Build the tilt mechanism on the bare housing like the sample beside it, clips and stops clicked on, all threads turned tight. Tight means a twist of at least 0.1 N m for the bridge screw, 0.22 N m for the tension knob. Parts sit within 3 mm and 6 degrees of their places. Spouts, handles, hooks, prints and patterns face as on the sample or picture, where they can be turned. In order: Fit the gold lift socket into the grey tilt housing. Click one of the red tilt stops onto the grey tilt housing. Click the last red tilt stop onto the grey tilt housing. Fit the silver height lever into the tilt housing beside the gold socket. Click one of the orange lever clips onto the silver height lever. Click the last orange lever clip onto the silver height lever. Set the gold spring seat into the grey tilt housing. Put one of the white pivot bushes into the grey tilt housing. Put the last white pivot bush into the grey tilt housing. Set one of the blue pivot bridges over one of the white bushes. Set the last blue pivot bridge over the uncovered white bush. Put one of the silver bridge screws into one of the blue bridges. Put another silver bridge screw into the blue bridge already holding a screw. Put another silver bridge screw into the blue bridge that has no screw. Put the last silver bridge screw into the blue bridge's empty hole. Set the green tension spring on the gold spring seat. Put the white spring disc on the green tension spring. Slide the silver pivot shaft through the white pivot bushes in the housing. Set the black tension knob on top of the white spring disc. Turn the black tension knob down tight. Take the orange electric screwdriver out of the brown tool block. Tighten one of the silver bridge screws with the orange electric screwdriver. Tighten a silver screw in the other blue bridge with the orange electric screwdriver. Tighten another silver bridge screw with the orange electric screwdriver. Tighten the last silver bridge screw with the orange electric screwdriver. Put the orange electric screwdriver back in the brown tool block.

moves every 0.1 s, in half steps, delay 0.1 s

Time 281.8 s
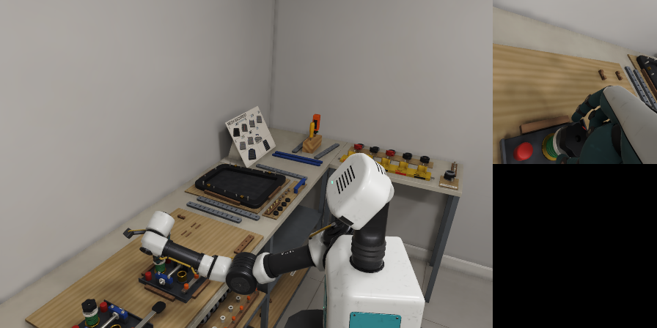C525 R422720526500600500468500595032t516515624i516580625m507544568r490540559l479540554e502692472

R503478496500502500500t499501500r500501504l500500502
R503464496t500501500
R503458496l500500502
R503464496m500500501r500500502l500500502
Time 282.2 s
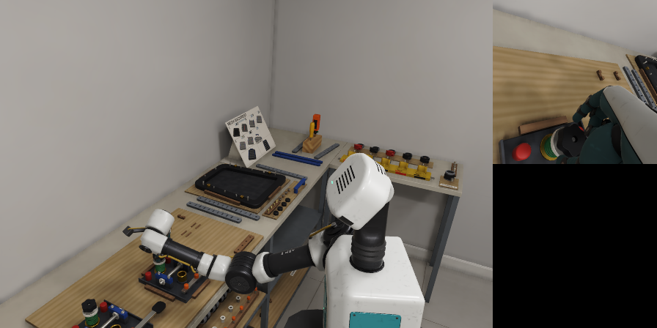C525 R422717526500600499469500595032t515515625i515579625m507544573r490541564l479539557e501691472

R502478498
R502490498r500499501
hold
hold
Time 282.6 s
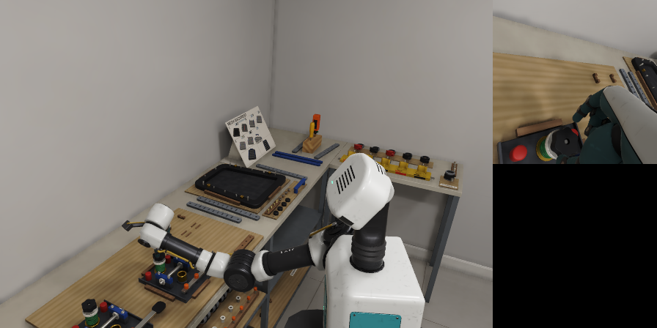C525 R422713526500600499469500595031t515515625i515579625m507544574r490540566l478539559e500690472

hold
Rt500495501i501506501m499500508r500499503l501500501
Rt500486501i502516501m498510530r499498518l502496509
Rt500478500i505522500m498538547r497519546l500505534
Rt500479498i505520498m498559540r496548552l495534547
Rt500486497m499545520r498562535l492564533
